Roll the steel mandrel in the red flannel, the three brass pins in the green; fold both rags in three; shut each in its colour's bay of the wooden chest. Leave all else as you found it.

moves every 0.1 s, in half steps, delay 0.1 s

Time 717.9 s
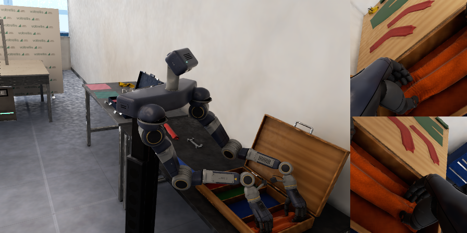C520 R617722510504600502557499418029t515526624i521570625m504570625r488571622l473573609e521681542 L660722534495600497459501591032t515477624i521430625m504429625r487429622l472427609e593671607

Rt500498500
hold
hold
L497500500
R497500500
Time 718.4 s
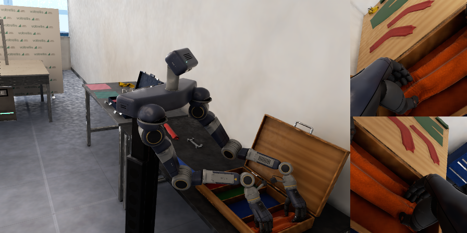C520 R617722510504600502557499418032t515524624i521571626m504570625r488571622l473573609e521681542 L660722534495600496459501591032t515477624i521430625m504429625r487429622l472427609e593671607

R497502500 L497502500
R496504499
R497504497
R499502499 L496500499
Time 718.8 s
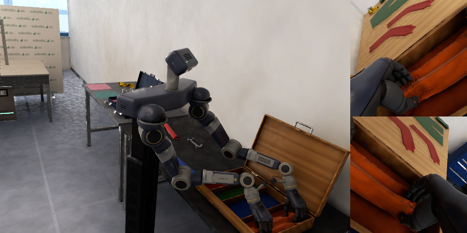C520 R617723510504600502557499418032t515523624i521571626m504570625r488571622l473573609e521681541 L660723534495600496459501591032t515477624i521430625m504429625r487429622l472427609e593671607

R497502500
L497500500
hold
hold
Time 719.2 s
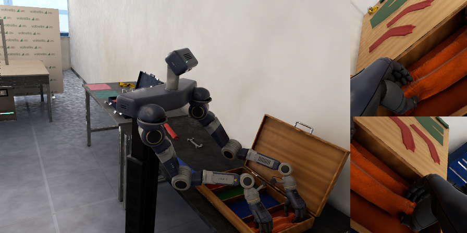C520 R617723510504600502557499418032t515523624i521571626m504570625r488571622l473573609e521681541 L660723534495600496459501591032t515477624i521430625m504429625r487429622l472427609e593671607

hold
R499500499
R499502499 L497500500
R497502500
R497504500 L496500499
R497504500 L496502499
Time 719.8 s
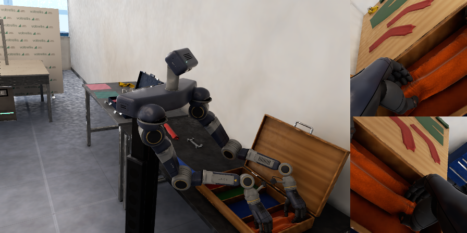C520 R617724510504600502557499418032t515523624i521570626m504570625r488571622l473573609e521681541 L660723534495600496459501591032t515477624i521430625m504429625r487429622l472427609e593671607

R497504500
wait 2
Rt500493501i500506500m501507501r500506500l500506500 Lt500507500i500494500m500494500r500494500l500494500
R496504502t500487501i500512500m501513501r500510500l500509500 L497500503t500512500i500490500m500490500r500490500l500491500
R495504503t500486500i500513499m501515500 L496500504t500512500m500491500
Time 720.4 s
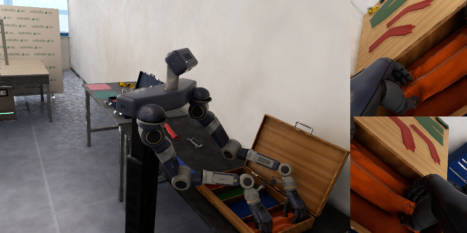C520 R617724510505600502557499418036t515521624i521573625m504572625r488574622l473576609e521681541 L660724534495600496459501591038t515479624i521427625m504427625r487426622l472424610e592671607

R493504505t500488499i500510499m500512500l500505500 L495500503t500506500l500495500
R493504505t500493499i500506499m500509500 L495500503t500501500
R495502503t500497500i500500501m500505501 L495500503m500498500
R495502503t500506500i500497501m500502501r500497500l500497500 L495502503t500499500
